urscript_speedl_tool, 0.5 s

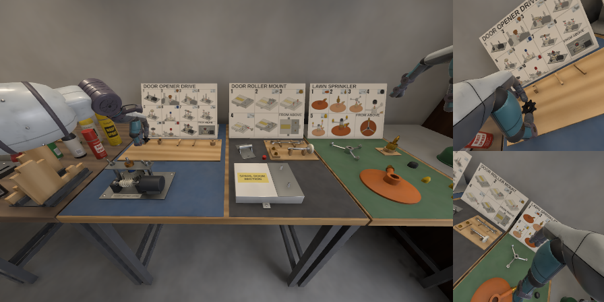R 587 126 466, 0 100 0, -8 0 100, 119, tips 21 -14 152, 30 130 154, 6 130 155. L -370 345 583, 0 100 1, 12 1 -99, 19, tips 24 -31 133, 26 -84 135, 8 -55 83. Base. Head -5 34. Camera 429, 0 57 82, 100 0 0

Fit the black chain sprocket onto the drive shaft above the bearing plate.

speedl(in_tool([0.000, 0.000, 0.000, 0.00, 0.00, 0.00]), a=5) # right
rq_move(0) # right
set_thumb([0.000, 0.000, 0.000]) # right
set_index([0.000, 0.000, 0.000]) # right
set_middle([0.000, 0.000, 0.000]) # right
speedl(in_tool([0.008, 0.199, -0.067, 0.00, 0.00, 0.73]), a=5) # left
rq_move(248) # left
set_thumb([0.000, 0.000, 0.000]) # left
set_index([0.000, 0.000, 0.000]) # left
set_middle([0.000, 0.002, 0.002]) # left
set_base([0.000, 0.000, 0.000])
set_head([0.00, 0.00])
